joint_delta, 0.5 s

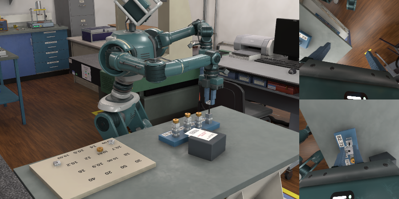R joints 89 32 -86 92 -90 94 -6, 490 -128 137, -1 0 -100, 91 -42 -1, 24. L joints 109 48 -95 118 -74 92 -110, 381 169 210, 0 0 -100, 0 100 0, 110. Torso joints 403. Base. Camera 879 -1665 678, -39 86 -32, 91 41 -1

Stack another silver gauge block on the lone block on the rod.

R486499493501488486501494 L500501500500500500500500 B500500500
